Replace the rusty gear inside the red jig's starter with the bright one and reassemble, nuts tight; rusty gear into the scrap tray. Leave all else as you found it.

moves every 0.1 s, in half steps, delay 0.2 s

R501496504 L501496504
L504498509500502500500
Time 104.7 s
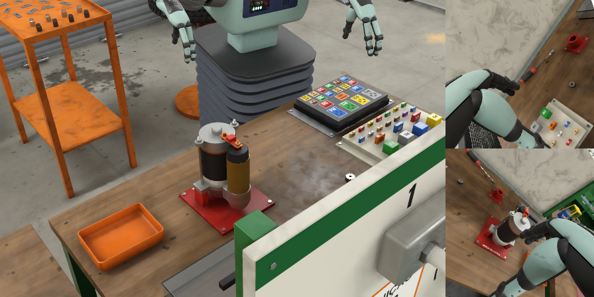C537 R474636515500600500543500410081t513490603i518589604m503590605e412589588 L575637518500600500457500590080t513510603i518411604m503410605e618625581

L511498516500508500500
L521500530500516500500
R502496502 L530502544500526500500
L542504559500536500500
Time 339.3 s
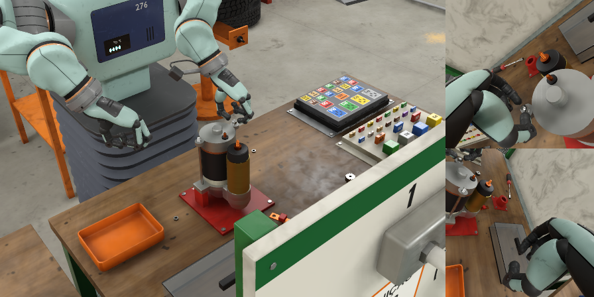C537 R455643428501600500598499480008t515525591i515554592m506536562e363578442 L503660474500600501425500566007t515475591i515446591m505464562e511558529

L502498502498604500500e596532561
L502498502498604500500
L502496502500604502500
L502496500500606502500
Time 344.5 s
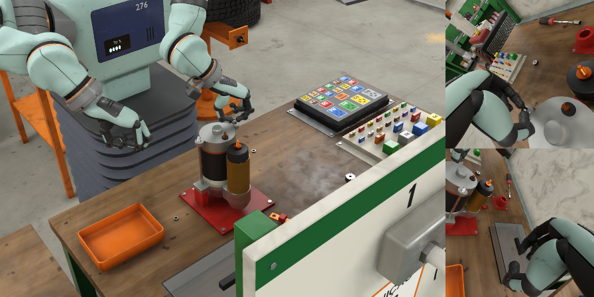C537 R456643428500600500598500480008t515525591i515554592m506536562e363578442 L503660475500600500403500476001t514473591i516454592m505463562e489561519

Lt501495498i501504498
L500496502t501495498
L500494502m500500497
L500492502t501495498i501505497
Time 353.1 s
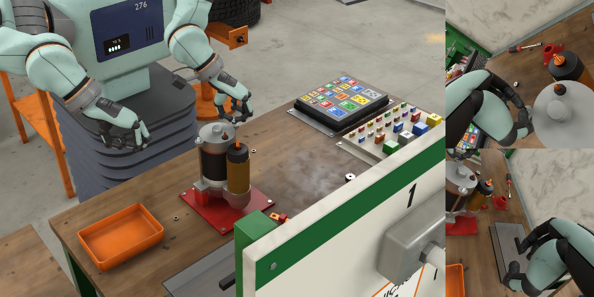C537 R455643428501600500598500480008t515525591i515554592m506536562e363578441 L503660474500600500402500519000t514470591i516454591m506462552e496558523

hold
L500498502500500500500
hold
hold
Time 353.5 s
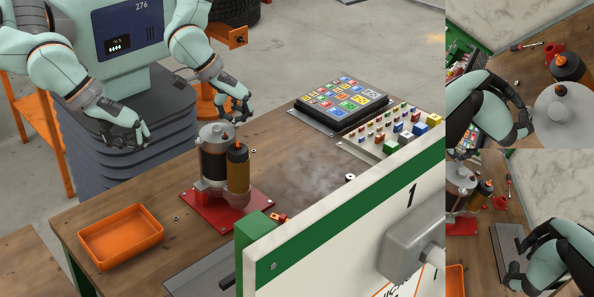C537 R455643428500600500598500480008t515525591i515554592m506536562e363578441 L503660474500600500402500518000t514471591i516455591m506462552e496558523

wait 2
Lt501495498i501503499
Lt500499500i500501500
Lt500501500i500499500
Lt500502500i499498500
Lt500503500i499497500
Lt500504500i499496500
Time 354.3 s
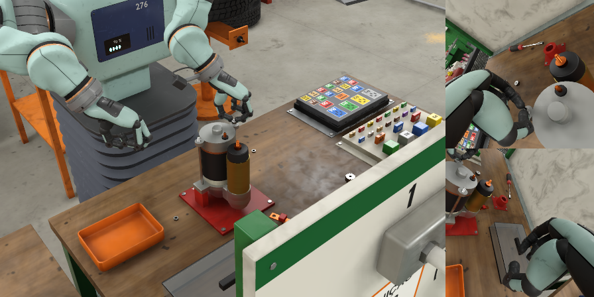C537 R456643428500600500598500480008t515525591i515554592m506536562e363578442 L503660474500600500402500518000t514471591i516454591m506462552e496558523

Li500495500m500500501
Lt500501500m500501503
Li500497500m500501506
Lm500502506
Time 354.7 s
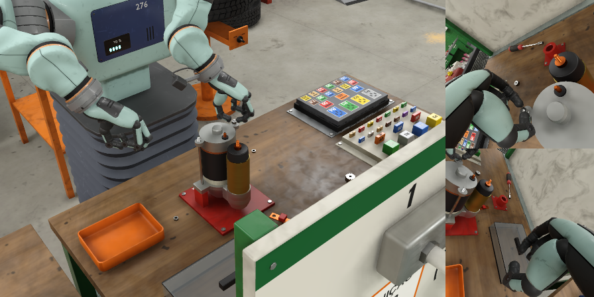C537 R456643428500600500598500480008t515525591i515554592m506536562e363578442 L503660474500600500402500518006t514474591i515450591m506462553e496558523

L501496504m500500506
L501494504m500500504
L500490502m500499503
L500482502
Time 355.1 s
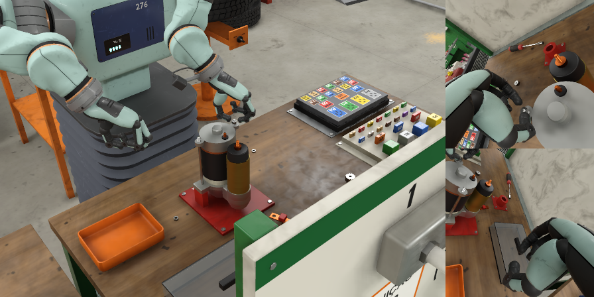C537 R456643428500600500598500480008t515525591i515554592m506536562e363578442 L503659474500600500402500518006t514474591i515448591m506464560e496558523

L501476504
L501476504
L501478504
L501480504
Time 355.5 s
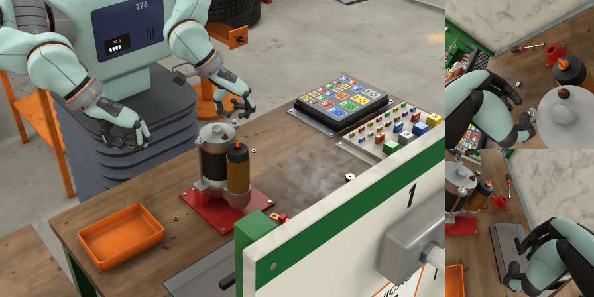C537 R456643428500600500598500480008t515525591i515554592m506536562e363578442 L503656474500600500402500518006t514474591i515448591m506463562e496556525

L501486504
L499492504
L500496502
hold
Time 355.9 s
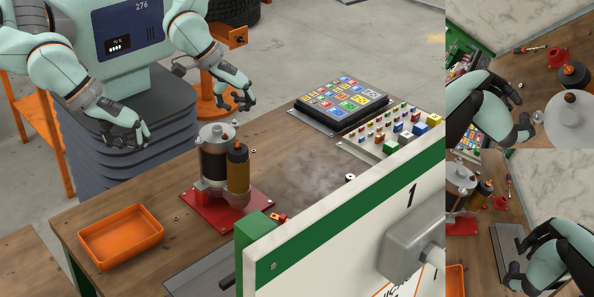C537 R456643428500600500598500480008t515525591i515554592m506536562e363578442 L503653474500600500402500518006t514474591i515448591m506463562e497554527

hold
L501498504500510500500
L501498504500522500500
L499500504500540500500
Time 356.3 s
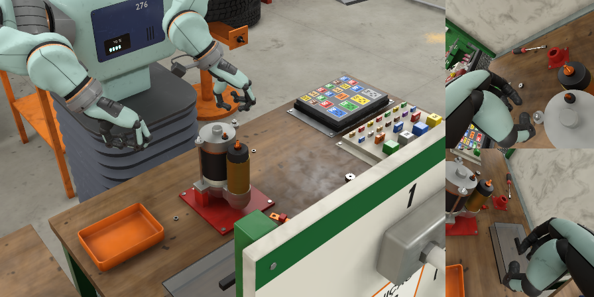C537 R455643428500600500598500480008t515525591i515554592m506536562e363578442 L503653474500600500402500521006t514474591i515448591m506463562e497554527

L500500502500558500500
L502502502500574500500
L501502504498582500500
L499502504498584502500
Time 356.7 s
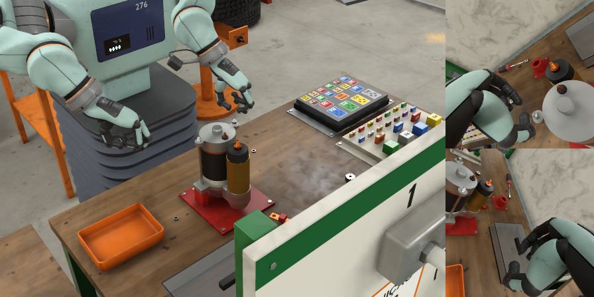C537 R455643428501600500598500480008t515525591i515554592m506536562e363578442 L503653474500600501419500559006t514474591i515448591m506463562e507554532

L500502502500584502500
L500502502500586500500
L500502502500586500500
L500502502500584500500e535514529
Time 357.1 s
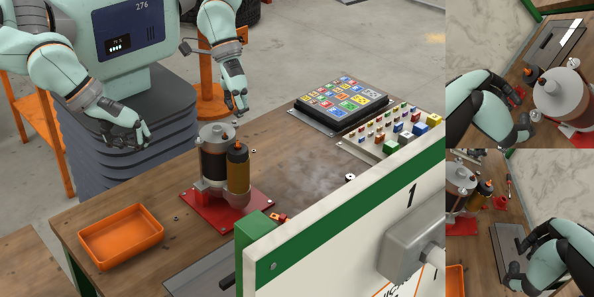C537 R456643428500600500598500480008t515525591i515554592m506536562e363578442 L503655474500600500471500596006t514474591i515448591m506463562e527560542

L500504502500584502500
L498502500500578502500
L499496496496572501500e425466457
L496498497498566500500e471498468
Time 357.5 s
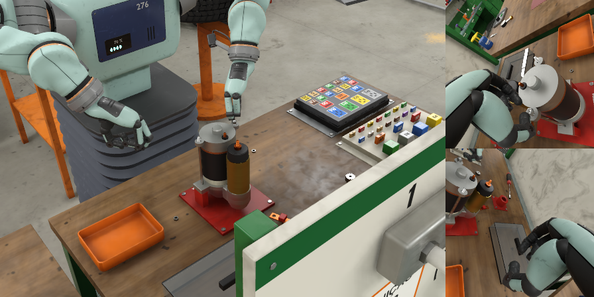C537 R456643428500600500598500480008t515525591i515554592m506536562e363578442 L503656474500600501532499595006t514474591i515448591m506463562e524557542

L497510506502562500500
L503514507502550500500
L503514505500534500500e516526483
L499512504500518500500e520522492
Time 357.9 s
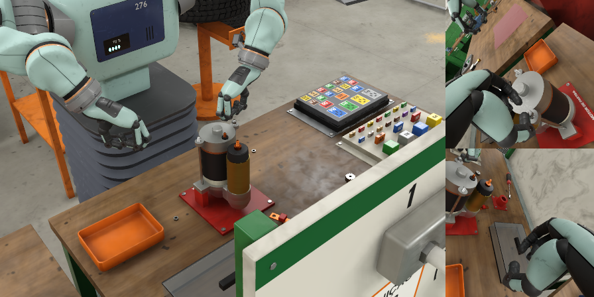C537 R456643428500600500598500480008t515525591i515554592m506536562e363578442 L503658474500600500570500571006t514474591i515448591m506463562e521559536

L498506502e515516497
L498502502t501495499i500504500e509508498
Le504504499
Li500504500
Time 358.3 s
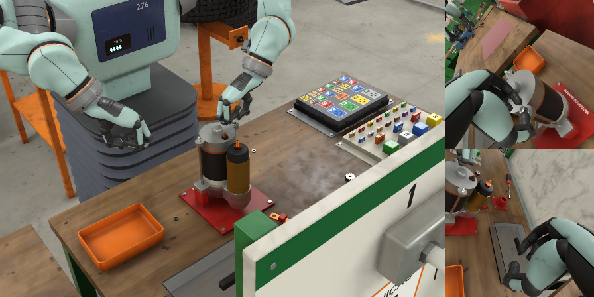C537 R456643428500600500598500480008t515525591i515554592m506536562e363578442 L503660474500600500576499565005t514473591i515448591m506463562e524562536

Lt500497500i500505500
Lt500503500
Lt500501499i500501499
Lt500497497i501504497m500500499
Lt500497499i500502498m500500497
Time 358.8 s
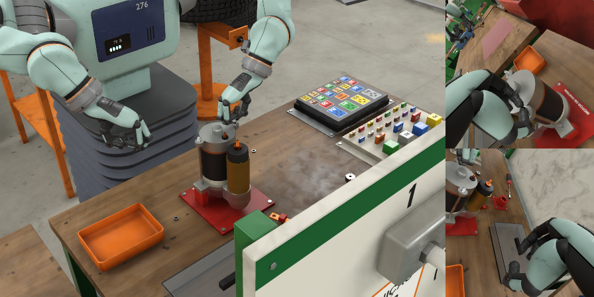C537 R456643428500600500598500480008t515525591i515554592m506536562e363578442 L503660474500600500576500565001t515471591i515452592m506463562e524562536

Lt500496499i500504499
Lt500496499i501505498m500500497
L501498504500478500500t500495498m500500497
L502498502500438500500i501506497
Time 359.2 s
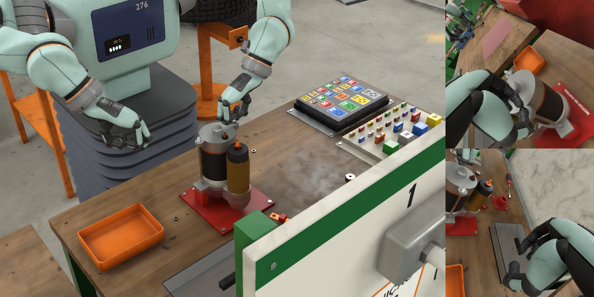C537 R456643428500600500598500480008t515525591i515554592m506536562e363578442 L503660474500600500576500565000t515471590i515452592m506463559e524562536

L502498502498410502500t501493497i501507496m500500497
L501498504498402502500i501508496e541516530
L503498505500402500500t501491496m500500498
L501498504500402500500m500500498
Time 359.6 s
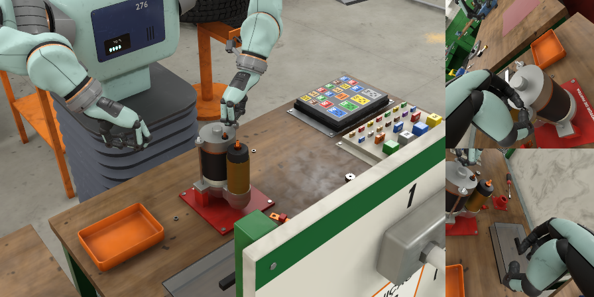C537 R455643428501600500598500480008t515525591i515554592m506536562e363578442 L503660474500600500535500594001t514471590i515452592m506463556e529562542

L501498504500400500500e464494463
L501498504500400498500
L501498504500402498500t501492496m500499499
L501498504498402498500
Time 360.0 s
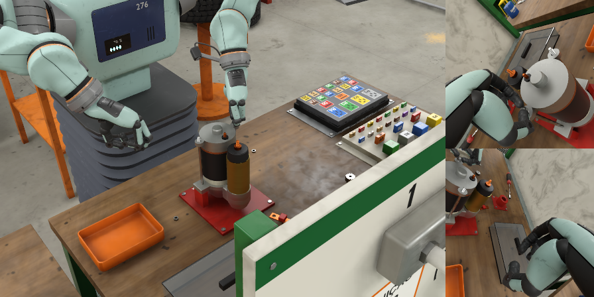C537 R456643428500600500598500480008t515525591i515554592m506536562e363578442 L503660474499600500462499592000t515470591i515452592m506463554e522561535

L501498504498400498500
L501498504500400500500
L501498504500400500500
L501498504500402500500
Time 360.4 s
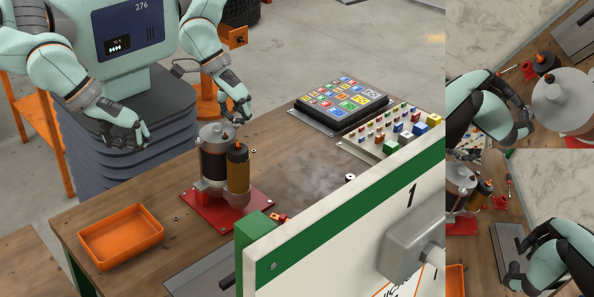C537 R455643428500600500598500480008t515525591i515554592m506536562e363578442 L503660474500600500409500541001t515471591i515453592m506462553e502558524

L499498504500424500500t500496498i501504498
L499498504500464500500t500499500i500499500
Lt500501500
Lt500502500i499498500
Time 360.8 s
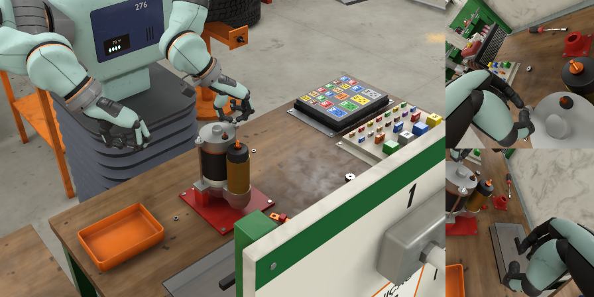C537 R455643428500600500598500480008t515525591i515554592m506536562e363578442 L503660474500600500402500481001t515471591i515453592m506462553e492561519

Lt500503500i499497500
Lt500504500i499494500m500500501
Lt500502500m500501504
Li500497500m500502506
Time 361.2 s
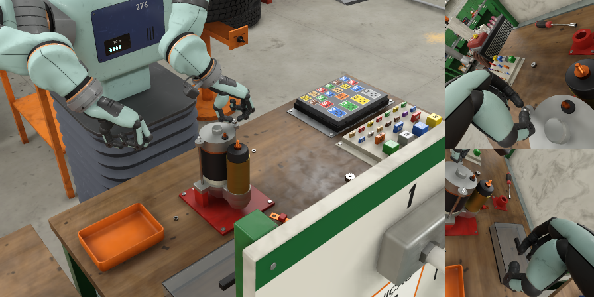C537 R456643428500600500598500480008t515525591i515554592m506536562e363578442 L503660475500600500402500480004t515473591i515451592m506462553e492561519

Lm500501506
Lm500500505
L502498502500524500500
L500498502500566500500m500500502
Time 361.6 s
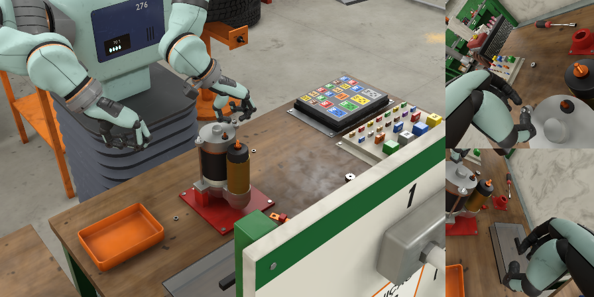C537 R456643428500600500598500480008t515525591i515554592m506536562e363578442 L503660474500600500402500480007t515475591i515447592m506464559e492561519

L499498504500594500500
L499496504500602500500e572486538
L499496504500604502500
L502498502500606502500
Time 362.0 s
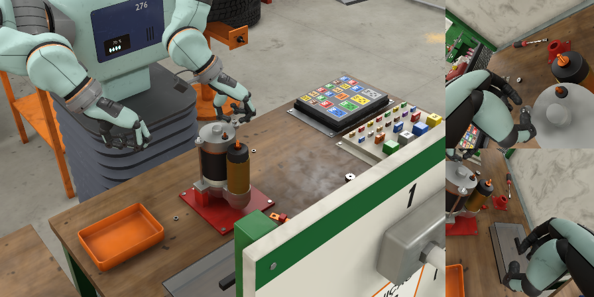C537 R455643428501600500598500480008t515525591i515554592m506536562e363578442 L503660474501600500405500531007t515475591i515447592m506464562e502558525

L502498502500606500500
L502498502498604500500e605530559
L502498502498604502500
L502498502500604502500
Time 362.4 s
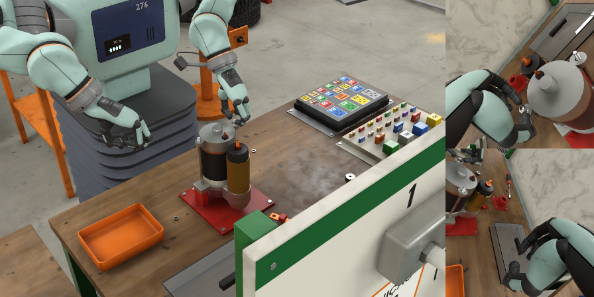C537 R456643428500600500598500480008t515525591i515554592m506536562e363578442 L503660474500600501456499590007t515475591i515447592m506464562e525561537

L502498500500604500500
L500496498498604500500
L500494498498604502500e460490464
L498494500500606502500e487516463
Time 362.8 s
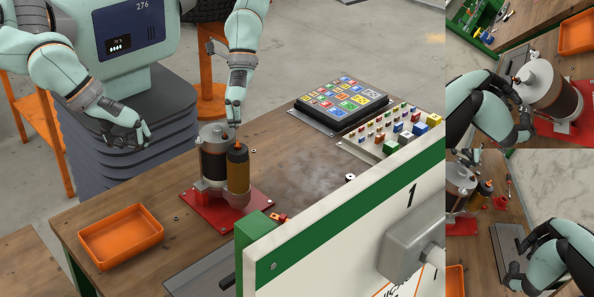C537 R456643428500600500598500480008t515525591i515554592m506536562e363578442 L503660475501600500533500594007t515475591i515447592m506464562e527561541

L500498502502606500500e520544467
L501498504502604500500e540564471
L505500505500580500500t500496500i500505500e537560478
L503500505500540500500e521536488
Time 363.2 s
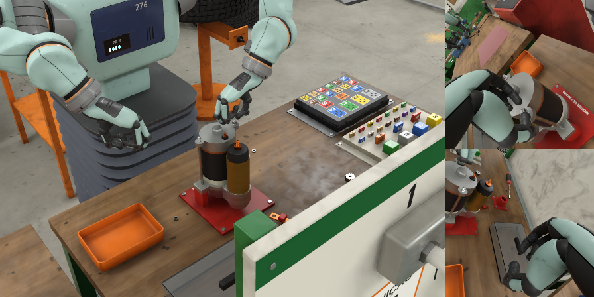C537 R455643428501600500598500480008t515525591i515554592m506536562e363578442 L502660474500600499591500542007t515475591i515447592m506464562e530568534

L497496504500512498500i501505500
Lt500497500i500501500
L497498504500500500500i500500499
Lt500497499
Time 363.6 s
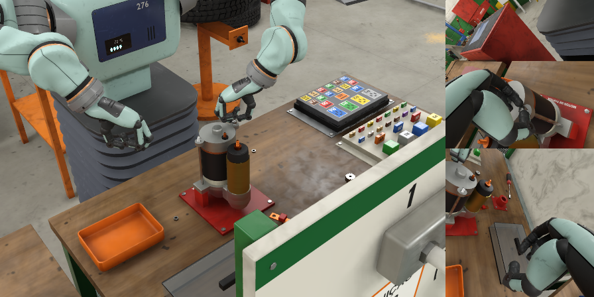C537 R456643428500600500598500480008t515525591i515554592m506536562e363578442 L503660474501600500599500515001t515471591i515451592m506464562e532572533

Lt500501499i500501499
Lt500499498i501504499
Lt500497498i501506498m500500498
L499496504500492500500t501493496i502508496m500500497e509506506
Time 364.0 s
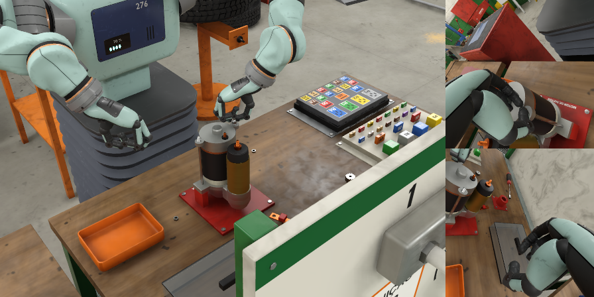C537 R456643428500600500598500480008t515525591i515554592m506536562e363578442 L503660474500600500599500515000t515470590i515451591m506464562e532572533

L499496504500456500500e519498528
L500498502500418500500i501508496m500500497
L500496502500398502500m500500497
L501496504500394500500
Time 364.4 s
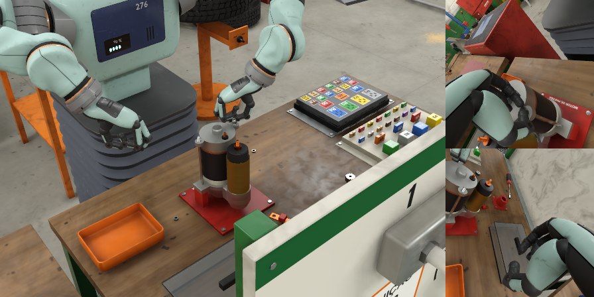C537 R456643428500600500598500480008t515525591i515554592m506536562e363579442 L503660474500600500593500537000t515470590i517452591m506463559e534570538

L502496502498394500500m500500497
L502498500498396500500
L502498502500396500500
L502498502500394498500m500500498
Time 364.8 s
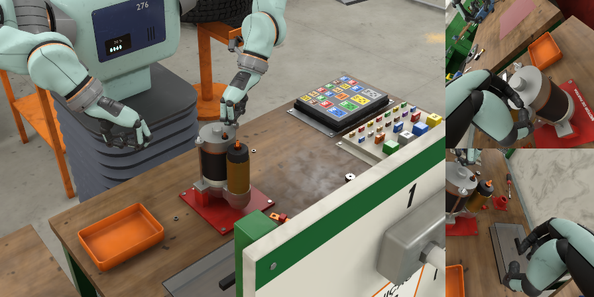C537 R455643428500600500598500480008t515525591i515554592m506536562e363579442 L503660474499600500538500592000t515470590i515452592m506463556e526560540

L502498502500394498500e430480460
L502496502498396498500e456500461
L503498505500396498500m500499499e463512458
L501500504502396500500
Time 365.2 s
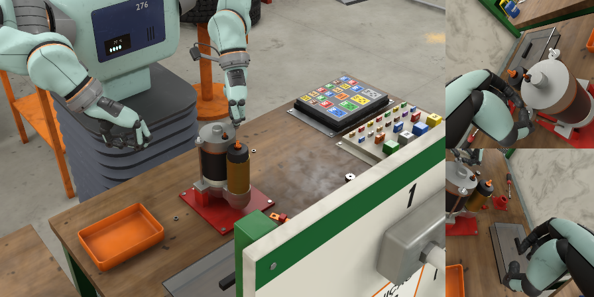C537 R455643428501600500598500480008t515525591i515554592m506536562e363578442 L503660474499600500460500592000t515471590i515452592m506463554e513556533

L501500504500394500500e413504453
L499496504500394498500
L499496504500394500500
L499498504500402500500t500493497i501505497
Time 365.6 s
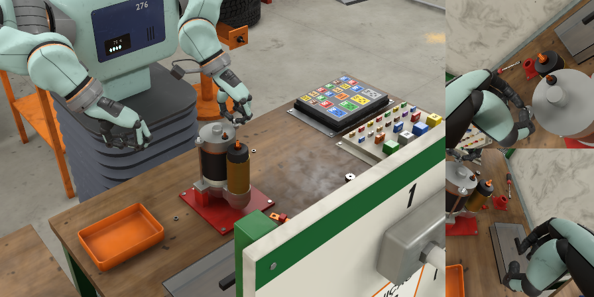C537 R455643428500600500598500480008t515525591i515554592m506536562e363578442 L503660474500600500407500536001t515471590i515453592m506462553e497557524

L499500504500440500500t500498499i500502499
Lt500501500i500499500
L499498504500498502500t501502500
L499496504t501503500i500498500
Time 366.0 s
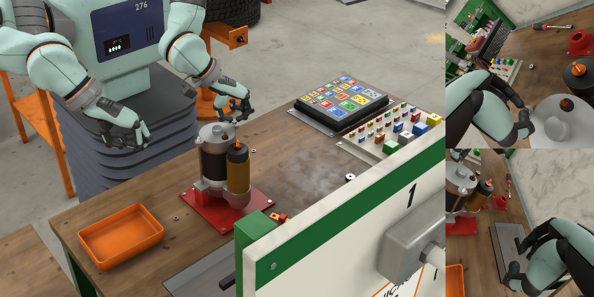C537 R456643428500600500598500480008t515525591i515554592m506536562e363578442 L503660474500600500402500480001t515471590i515453592m506462553e489561519

L499496504500500500500t500504500i499494500m500501503
Lt499502500m500501506
Lm500501507
L502498502500508500500
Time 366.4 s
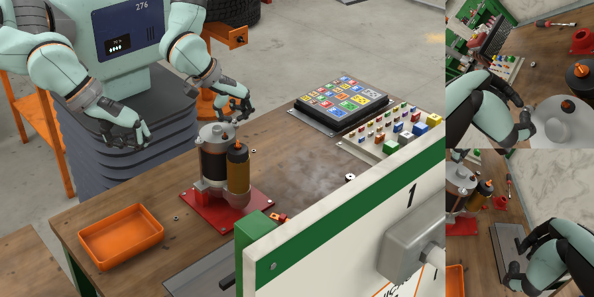C537 R456643428500600500598500480008t515525591i515554592m506536562e363578442 L503660475500600500402500480006t515475590i515449592m506463554e489561519

L502498502500544500500m499500504
L500496502500582500500e539478528
L499496504500600500500
L499498504500606502500
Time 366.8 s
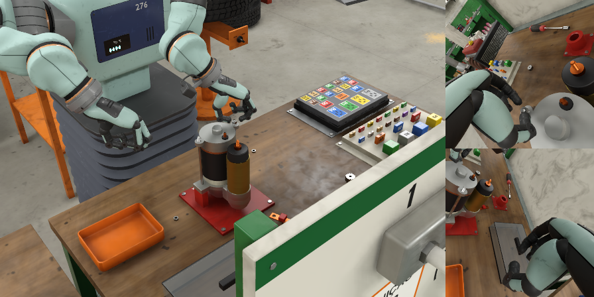C537 R455643428501600500598500480008t515525591i515554592m506536562e363578442 L503660474500600500400500502007t515475590i515447592m505464561e493558522

L499500504500606502500e622510546
L502498502498604502500
L504498501498604502500
L502496500498604500500m500500501
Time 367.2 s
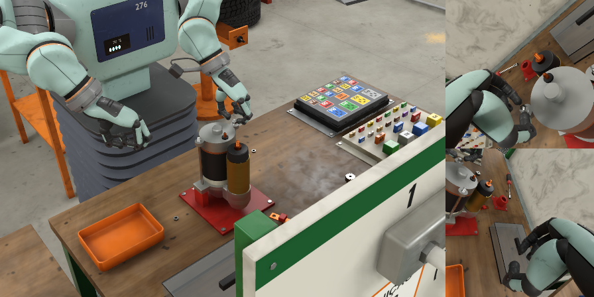C537 R455643428501600500598499480008t515525591i515554592m506536562e363578442 L503660475500600501432499573007t515475590i515446592m505464562e516559532

L502496502498604500500
L502498502500606500500
L500496500498606502500
L500496498498604502500e459482470
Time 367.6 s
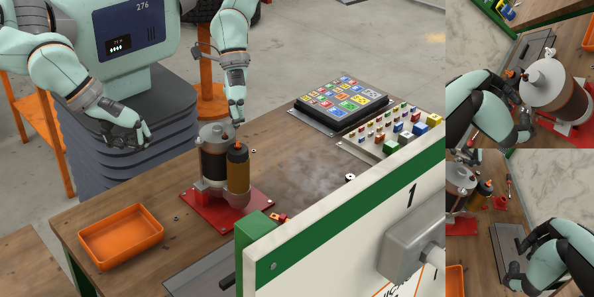C537 R456643428500600500598500480008t515525591i515554592m506536562e362579442 L503660475500600501503499600007t515475590i515446592m505464562e531563543

L500496498500604500500
L500496500502606500500e501528464
L500498502502604500500e539558475
L503500505500596500500t500498500i500503500e545568476
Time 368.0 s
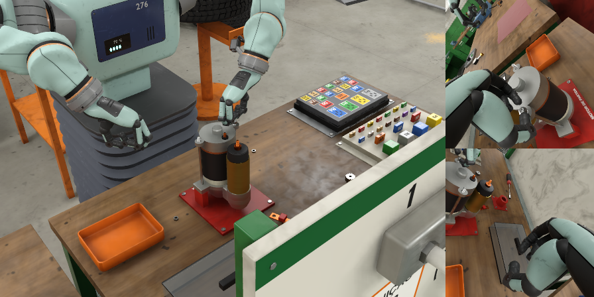C537 R455643428501600500598500480008t515525591i515554592m506536562e363578442 L502660474500600499574500567007t515475590i515446592m505464562e526563536

L505498505500562500500t500496500i501505500e528548483
L499498504500524500500t500496500
Li501505500
Li500505500
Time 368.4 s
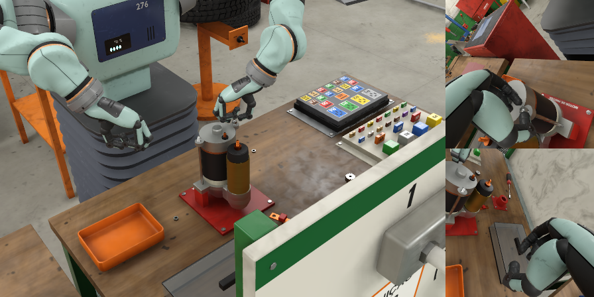C537 R456643428500600500598500480008t515525591i515554592m506536562e363578442 L503660474500600500599500516003t515473590i515449592m505464562e532572533

Lt500498500i500505500
Lt500502500i500501499
Lt501498499i501503498m500499499
Lt501495497i501505496m500500498
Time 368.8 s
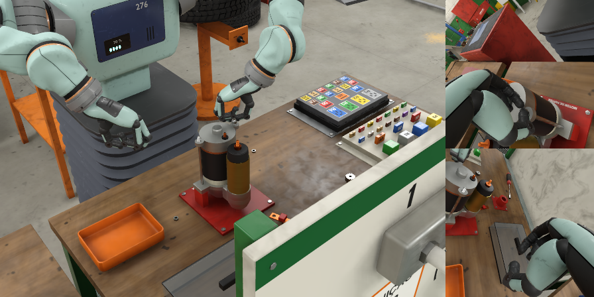C537 R455643428501600500598500480008t515525591i515554592m506536562e363578442 L502660474500600500599500515000t515471591i515453593m505464562e532572533

Lt501493496i502508495m500500497
L501498504
Lt500492497m500500497
Li500508496
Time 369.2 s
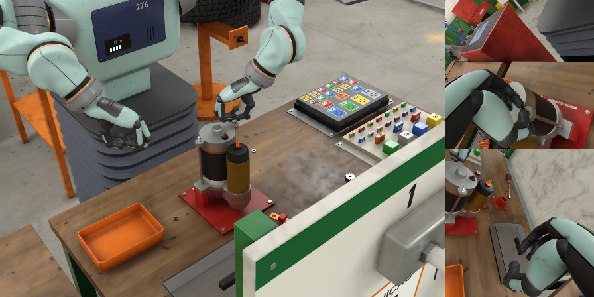C537 R456643428500600500598500480008t515525591i515554592m506536562e363578442 L502660474500600500599500515000t515471590i517453592m505464560e532573533

Lt501493497m500500497
hold
L501498504500476500500
L502498502500434500500m500500497
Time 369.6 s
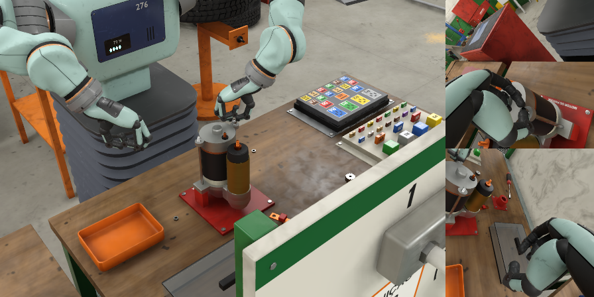C537 R455643428500600500598500480008t515525591i515554592m506536562e363578442 L502660474500600500599500515000t514471590i517453592m505464557e532572533

L502498502500406500500
L503498505500396500500t501494497i500507496
L504498503500394500500m500499499
L504498503500394500500
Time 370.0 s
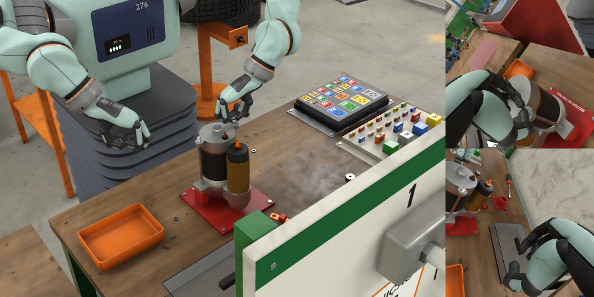C537 R456643428500600500598500480008t515525591i515554592m506536562e363578442 L503660474500600500578500562000t515471591i516453592m505464554e531565540

L503498505500394500500
L503498505500396500500e440468474
L503498505498396500500e435476465
L503498505498396498500e450494462
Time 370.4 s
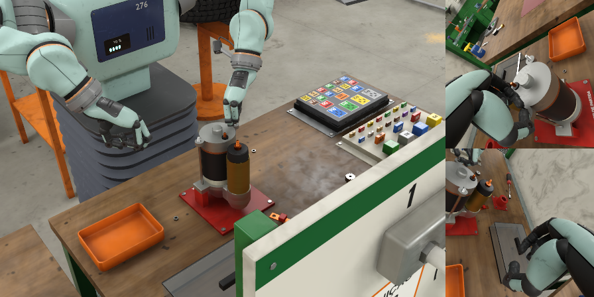C537 R455643428500600500598500480008t515525591i515554592m506536562e363578442 L503660474499600501499499600001t515471591i515453592m505463553e521557538

L503498505500394498500e467512459
L501498504500394500500e466518455
L499500506500396500500
L499498506502396498500e414504449
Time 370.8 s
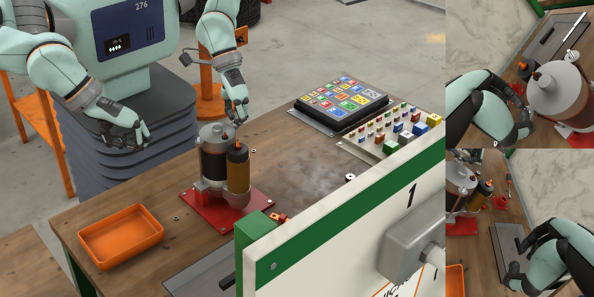C537 R456643428500600500598500480008t515525591i515554592m506536562e363578442 L504660474500600500435500576001t515471591i515453592m505463553e512558530

L497498504500394498500
L497498504500394500500
L500498502500420500500t500497499i500501500
L500498502500462500500t501501500i500498501
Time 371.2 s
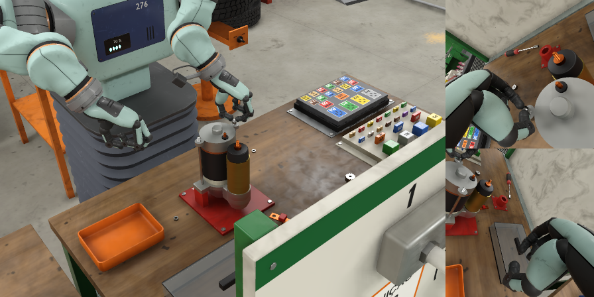C537 R455643428501600500598500480008t515525591i515554592m506536562e363578442 L503660475500600500400500506000t515471591i516456590m505463553e495560521

Lt501502500i500497501
Lt501503500i500496501
Lt500504500i499496500
Li499494500m500500502
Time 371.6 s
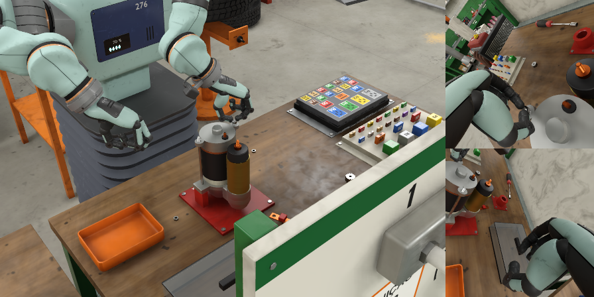C537 R456643428500600500598500480008t515525591i515554592m506536562e363578442 L503660475500600500402500479001t515472591i516454591m505463553e492561519

Lt499500500m500501505
Lm500500505
L502498502500498502500m500500505
L502498502500494500500m500500504
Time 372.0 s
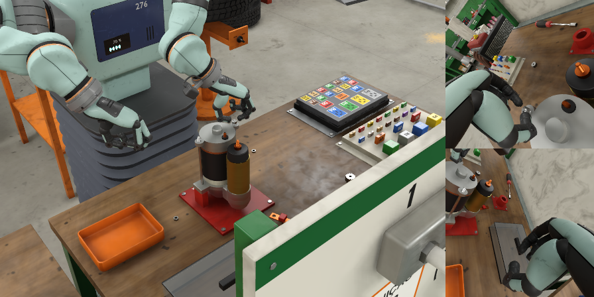C537 R455643428501600500598500480008t515525591i515554592m506536562e363578442 L503660475500600500402500480006t515475591i515448591m505463556e492561519

L502498502498494500500t500495500i500504501m500500504
hold
Li500505500
Lt500502500i501506500
